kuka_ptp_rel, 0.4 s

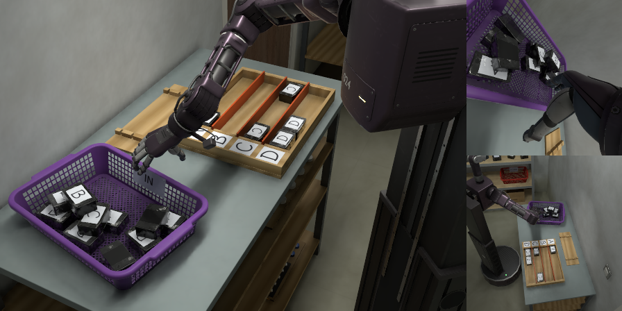R joints 35 64 -78 105 9 -50 58, 431 -313 120, 3 -33 -94, 98 18 -3, 81, tips 13 -16 100, 17 91 103, 3 95 102, -11 95 100, -24 93 82. Torso joints 893. Base. Camera 516 708 924, -20 -77 -61, -97 25 1

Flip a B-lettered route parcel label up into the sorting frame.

PTP_REL {A1 5.48, A2 -2.57, A3 -6.09, A4 0.49, A5 -0.66, A6 11.85, A7 -17.25}
